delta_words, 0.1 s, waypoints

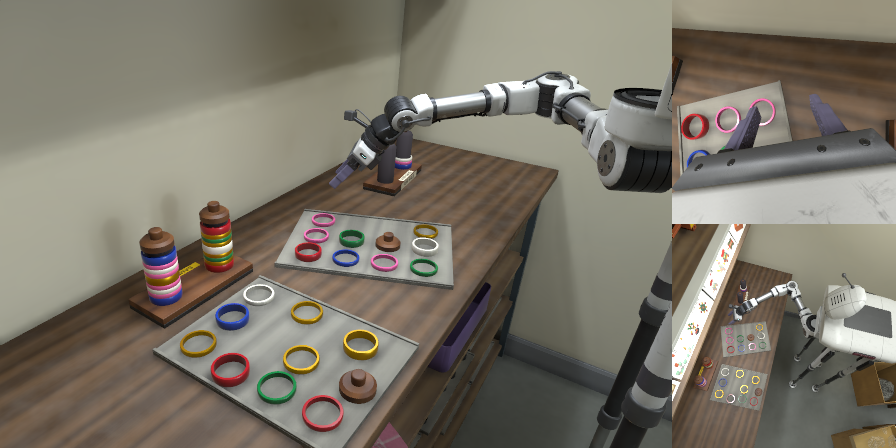R 18 479 1150, -62 77 13, 20 0 98, 69. Base. Camera 588, 1 47 88, 100 -3 0

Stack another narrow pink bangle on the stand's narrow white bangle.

R left 14 down 15 near 22 cw 2 B500500500
